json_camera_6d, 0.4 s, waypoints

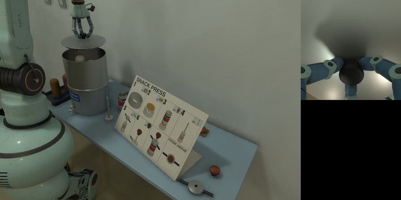R -348 -338 1053, -4 82 57, 49 52 -70, 27, tips 0 -20 145, 19 11 146, -19 11 146. Base. Camera 727, 4 -83 -56
{"arm": {"position": [-0.348, -0.338, 1.053], "rotation": [0.870, -0.255, 0.423, 0.492, 0.516, -0.701], "gripper": 0.027, "thumb": [0.000, -0.020, 0.145], "index": [0.019, 0.011, 0.146], "middle": [-0.019, 0.011, 0.146]}, "base": [0.000, 0.000, 0.000]}

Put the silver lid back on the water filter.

{"arm": {"position": [-0.341, -0.289, 1.020], "rotation": [0.870, -0.252, 0.424, 0.492, 0.509, -0.706], "gripper": 0.012, "thumb": [0.000, 0.005, 0.131], "index": [-0.014, -0.008, 0.121], "middle": [0.014, -0.008, 0.122]}, "base": [0.000, 0.000, 0.000]}
